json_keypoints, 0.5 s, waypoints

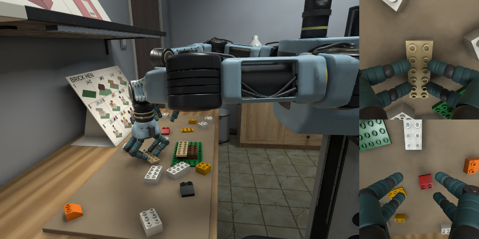R 502 -98 894, 0 0 -100, 99 -11 0, 47, tips 18 -31 131, 19 32 131, -19 31 131, -19 -32 131. L 519 89 812, 0 0 -100, -67 -74 0, 20, tips 19 18 108, 19 -18 108, -19 -18 107, -19 18 108. Base. Camera 285 691 1157, 19 -93 -32, -98 -19 -4
{"right": {"points": [502.9, -98.2, 1014.4, 469.1, -94.3, 894.6, 535.6, -101.5, 894.3], "thumb": [18.4, -31.3, 131.1], "index": [18.6, 31.7, 131.3], "middle": [-18.6, 31.5, 131.1], "ring": [-18.6, -31.6, 131.2]}, "left": {"points": [519.2, 88.5, 932.4, 505.7, 73.7, 812.4, 532.8, 103.4, 812.4], "thumb": [18.6, 18.2, 108.2], "index": [18.6, -18.2, 107.7], "middle": [-18.6, -18.2, 107.5], "ring": [-18.6, 18.2, 107.8]}, "base": [0.0, 0.0, 0.000]}

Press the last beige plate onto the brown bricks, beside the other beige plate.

{"right": {"points": [502.3, -98.4, 1015.0, 469.0, -94.2, 895.1, 534.9, -101.4, 894.9], "thumb": [18.4, -31.8, 131.1], "index": [18.6, 31.4, 131.3], "middle": [-18.6, 31.4, 131.2], "ring": [-18.6, -31.5, 131.7]}, "left": {"points": [441.0, 71.9, 980.7, 423.8, 65.1, 860.8, 457.7, 79.1, 860.7], "thumb": [18.6, 16.7, 107.8], "index": [18.6, -16.2, 106.7], "middle": [-18.6, -15.6, 106.4], "ring": [-18.6, 16.5, 106.6]}, "base": [0.1, 0.0, 0.000]}
